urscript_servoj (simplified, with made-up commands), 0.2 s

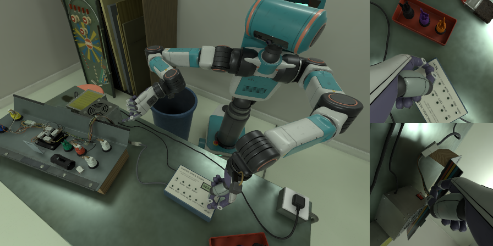R joints -34 73 56 141 19 -96 -14, 408 -548 125, -7 -96 -27, 96 2 -29, 0, tips 32 78 95, 29 110 116, 5 29 74, -8 26 69, -19 29 65. L joints 116 -5 -95 52 102 -75 136, 677 -201 92, -1 -78 -63, -24 -61 75, 0, tips 33 -78 94, 30 -98 119, 6 -29 74, -8 -26 69, -19 -28 64. Torso joints 135. Camera 870 -252 601, -66 -8 -75, -18 98 6
right: servoj([-0.5929, 1.2709, 0.9824, 2.4611, 0.3251, -1.6790, -0.2383])
right: rq_move(255)
right: set_thumb([0.032, 0.078, 0.095])
right: set_index([0.029, 0.110, 0.116])
right: set_middle([0.005, 0.029, 0.074])
right: set_ring([-0.008, 0.026, 0.069])
right: set_little([-0.019, 0.029, 0.065])
left: servoj([2.0289, -0.0918, -1.6510, 0.9056, 1.7781, -1.3069, 2.3804])
left: rq_move(255)
left: set_thumb([0.033, -0.078, 0.094])
left: set_index([0.030, -0.098, 0.119])
left: set_middle([0.006, -0.029, 0.074])
left: set_ring([-0.008, -0.026, 0.069])
left: set_little([-0.019, -0.028, 0.064])
set_torso([0.135])

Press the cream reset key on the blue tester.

right: servoj([-0.5903, 1.2734, 0.9856, 2.4593, 0.3294, -1.6802, -0.2402])
right: set_thumb([0.033, 0.078, 0.094])
right: set_middle([0.005, 0.029, 0.075])
right: set_little([-0.018, 0.029, 0.065])
left: servoj([2.0006, -0.0977, -1.6476, 0.8935, 1.7854, -1.2930, 2.3648])
left: set_thumb([0.033, -0.079, 0.094])
left: set_index([0.028, -0.109, 0.116])
left: set_little([-0.018, -0.029, 0.064])
set_torso([0.134])
